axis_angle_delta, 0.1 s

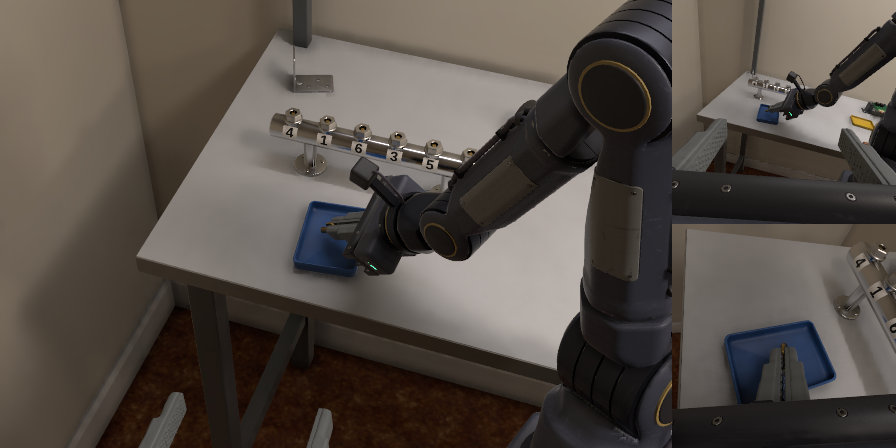R 411 -360 39, 69 -33 -64, -15 -94 32, 2. L 360 47 255, 9 -98 -18, -98 -12 13, 110. Camera 185 394 894, 20 -65 -73, -95 -31 2

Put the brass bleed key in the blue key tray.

right position: 0.0 0.0 -0.6; rotation: 0.17 0.08 0.98 0.1; gripper: 0.0
left position: 0.0 0.0 0.0; rotation: -0.14 -0.98 -0.16 0.1
